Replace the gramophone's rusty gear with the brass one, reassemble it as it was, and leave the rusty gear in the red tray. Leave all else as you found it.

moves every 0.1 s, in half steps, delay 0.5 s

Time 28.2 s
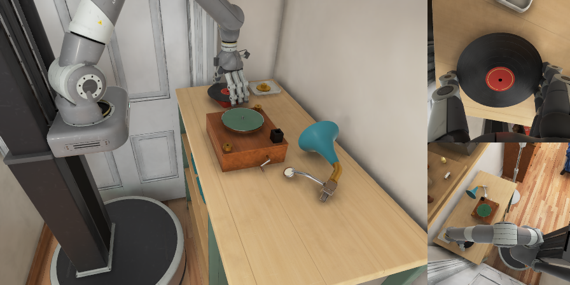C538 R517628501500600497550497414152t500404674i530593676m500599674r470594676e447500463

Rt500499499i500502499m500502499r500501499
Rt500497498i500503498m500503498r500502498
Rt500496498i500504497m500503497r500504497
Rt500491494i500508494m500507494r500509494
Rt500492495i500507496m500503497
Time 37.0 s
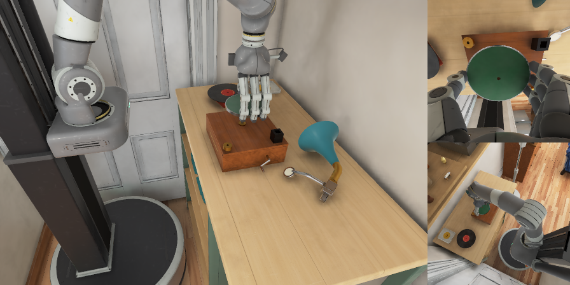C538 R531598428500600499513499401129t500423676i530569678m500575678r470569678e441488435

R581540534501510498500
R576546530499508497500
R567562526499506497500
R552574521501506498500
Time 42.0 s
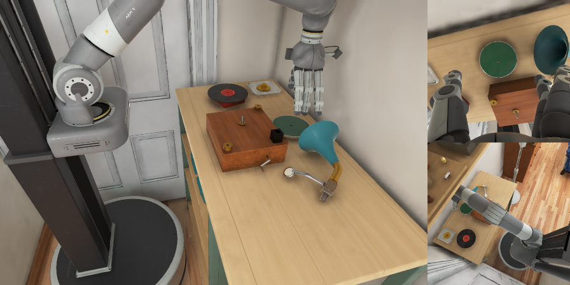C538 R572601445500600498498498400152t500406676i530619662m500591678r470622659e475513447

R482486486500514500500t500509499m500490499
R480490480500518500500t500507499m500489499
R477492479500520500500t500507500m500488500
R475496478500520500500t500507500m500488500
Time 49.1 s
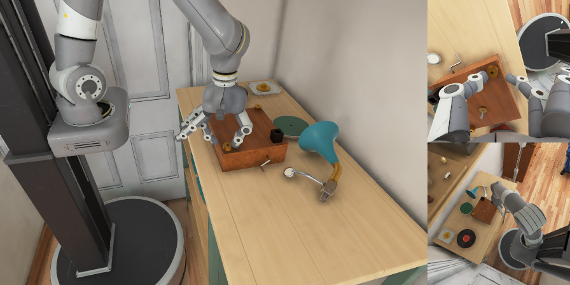C538 R511611398501600499402501519035t500469676i530622659m500527678r470625656e439488439

R466500478m500486498
R424498508m500485498
R447498525m500494499
R498502534m500501500
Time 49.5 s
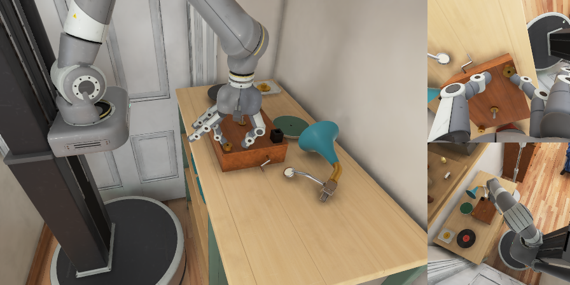C538 R516611394500600500402500520042t500472675i530622659m500536679r470625656e446491440

R509506548t500505499m500504500
R501502551t500507499
R533498519t500509499
R573500489t500509499
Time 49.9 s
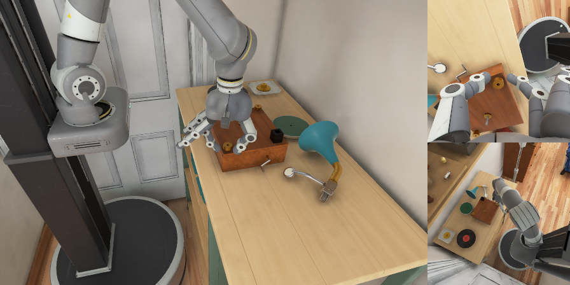C538 R507611390501600499402501519033t500468676i530622659m500524678r470625656e437487436

R553504474t500503499
R504502467t500499500
R491498452m500493499
R498500451m500490499
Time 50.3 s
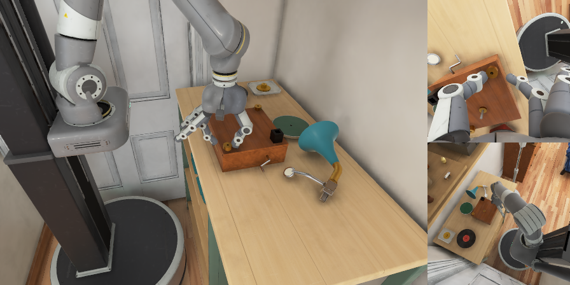C538 R509611399501600499402501519037t500467676i530622659m500527678r470625656e439488440

R466500478m500486498
R424498508m500485497
R447498525m500494499
R498502534m500501500
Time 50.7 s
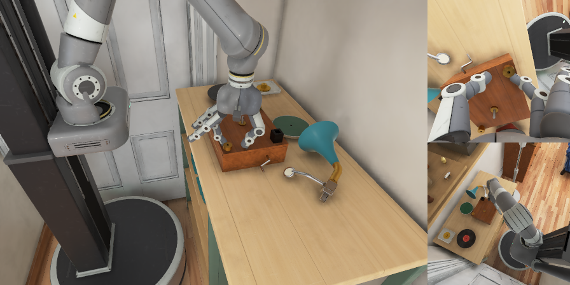C538 R516611394500600500402500519041t500472675i530622659m500537679r470625656e447491440

R511504549t500505499m500504501
R501502551t500506499
R532500521t500508498
R573500489t500509498
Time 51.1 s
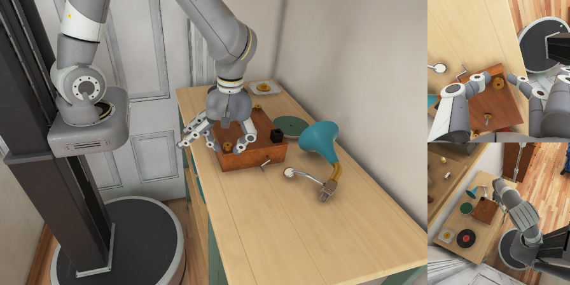C538 R507611390501600499402501519033t500468676i530622659m500524677r470625656e437487436

R553504474t500504499
R504502467t500500501
R491498452t500498501m500493499
R497500448m500490498
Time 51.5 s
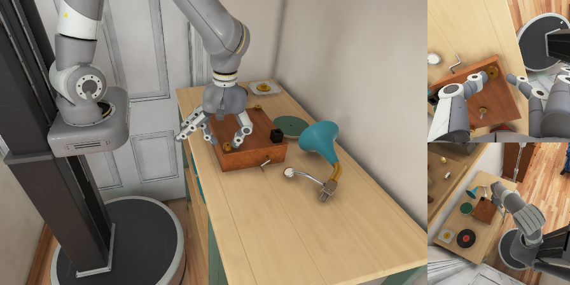C538 R509611399501600499402501519037t500467677i530622659m500527678r470625656e439488440

R464500477t500499500m500486497
R426498509m500486497e427464472
R448498527m500496499e444474484
R498502534m500501501e485496504
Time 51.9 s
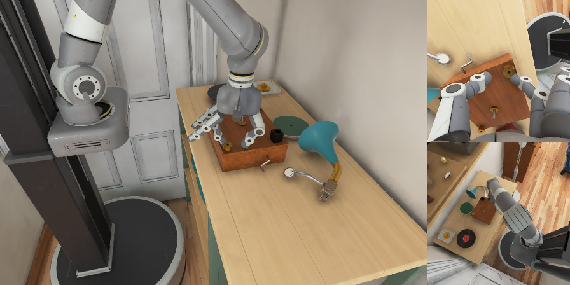C538 R516611394500600500402500519041t500472676i530622659m500537680r470625656e447491440

R509504548t500505499m500503501
R499502550t500507499m500503501
R532498521t500508498
R573500489t500509498
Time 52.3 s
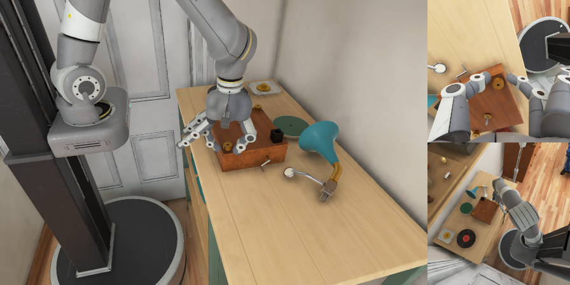C538 R507611390501600499402501519033t500468677i530623659m500524677r470625656e437486436

R553504474t500503499
R504502467t500499500
R491498452m500494499
R498502451m500490498
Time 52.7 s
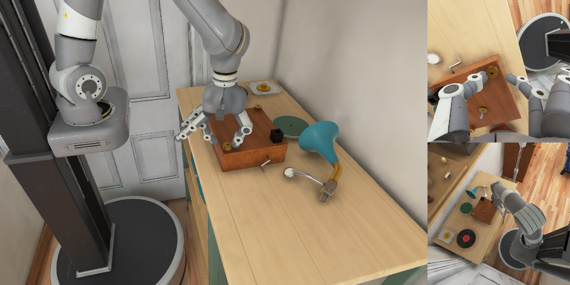C538 R509611399501600499402501519037t500467677i530623659m500527678r470625656e439488439

R466500478m500486497
R427498507m500486497
R447498525m500495499
R498502534m500501500
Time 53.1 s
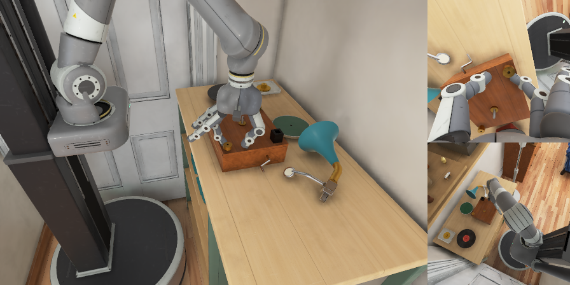C538 R516611392500600500402500519043t500471675i530623659m500537680r470625656e446491440

R508504550t500505499m500503501
R501502551t500507499m500503501
R533498519t500509499
R573500489t500509498
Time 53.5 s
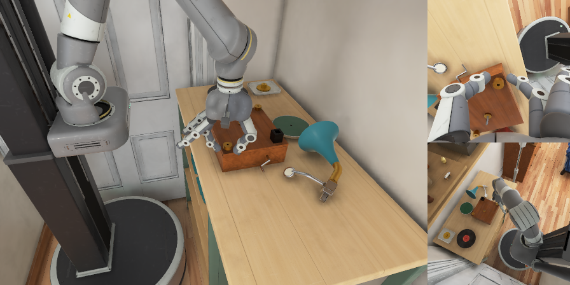C538 R507611390501600499402501519033t500468676i530623659m500524677r470625656e437487436

R553504474t500503499m500501500
R504502467t500499500
R491498452m500494499
R498500451m500490498
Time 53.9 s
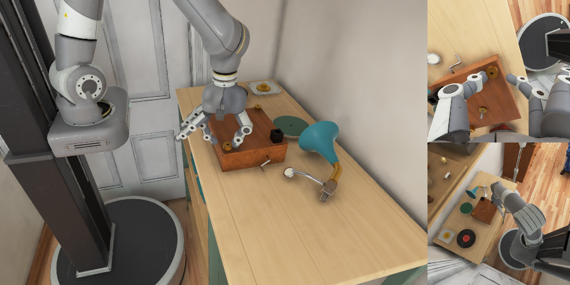C538 R509611399501600499402501519036t500467676i530623659m500527678r470625656e439488440

R466500478m500486497
R424498508m500485497
R447498525m500494499
R498502534m500501501
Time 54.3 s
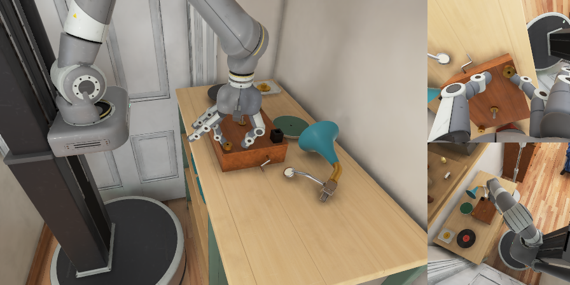C538 R516611394500600500402500519041t500472675i530623659m500537680r470625656e447491440

R510504551t500505499m500504501
R496502549t500506499
R505500509t500508498
R524502471t500509498
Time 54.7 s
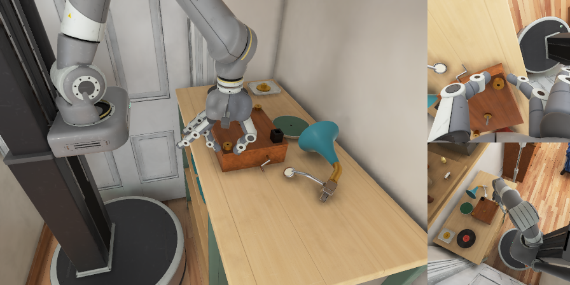C538 R507611390501600499402501519033t500468676i530623659m500524677r470625656e438487436

R522504470t500509498
R508500488t500504499
Rt500499500
Rt500497501
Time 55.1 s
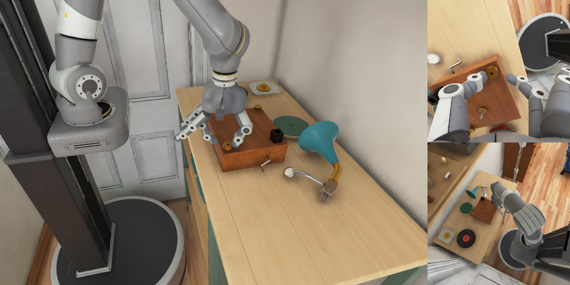C538 R509611398501600499402501519037t500466677i530623659m500527678r470625656e437487439

hold
hold
R500500500500480500500
R500500500500454500500
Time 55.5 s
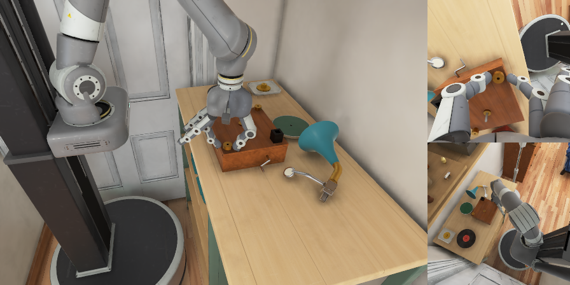C538 R511611394500600499402500519031t500473675i530623659m500527678r470625656e441489439

R499500497500428500500
R501500498499412502500
R501500498499420502500
R500500500500442500500
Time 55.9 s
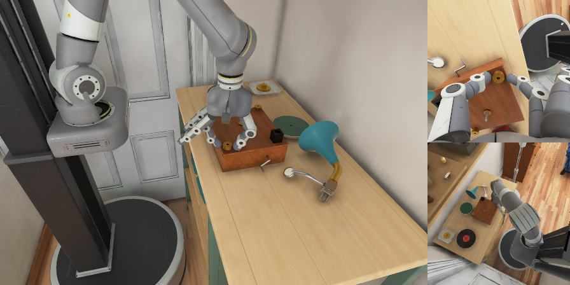C538 R512611394500600499401500517033t500471676i530623659m500527678r470625656e441488438

R499500502500470500500
hold
hold
hold
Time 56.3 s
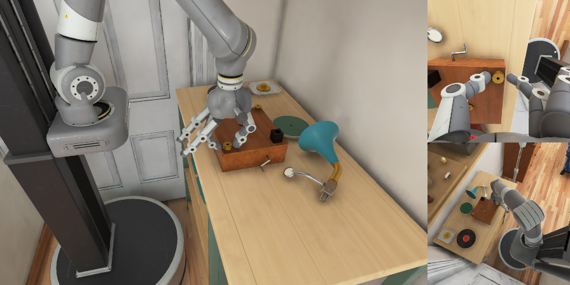C538 R512612394500600499408500462033t500471676i530623659m500527678r470625656e440487433

Rt500504500i500502498m500496500
Rt500505500
Rt500505500m500495500
Rt500505500m500495500
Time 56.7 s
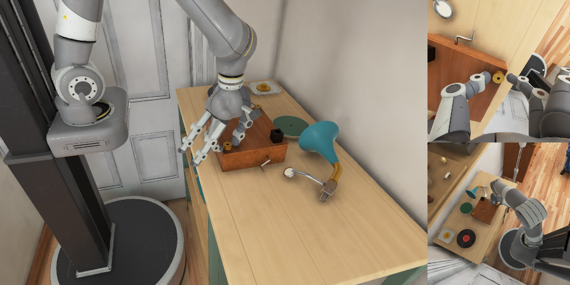C538 R512612394500600499417499444033t500471676i530623659m500527678r470625656e439487432

Rt500505500m500495500
Rt500501500m500495500
R498498499t500503499i500502498m500496499r500499501
Rt500506497i500499500m500491496r500494505
